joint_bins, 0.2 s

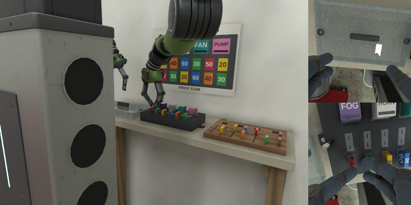R joints -41 8 80 27 -67 126, 412 106 932, 0 -11 -99, -2 -99 11, 7, tips 0 -12 143, 12 12 146, -12 12 146. L joints 27 -4 103 38 -112 72, 405 313 986, 4 1 -100, -1 -100 -1, 80, tips 0 49 145, 12 -48 147, -12 -48 147. Torso joints 834. Base. Camera -296 -344 1118, 83 52 -22, 54 -84 1

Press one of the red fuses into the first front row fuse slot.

145 115 151 134 113 116 22 128 126 129 128 130 128 128 130 128 128 128 128 128 128 128 163 128 128 128 128 128 128 128 128 128 128 128 128 128
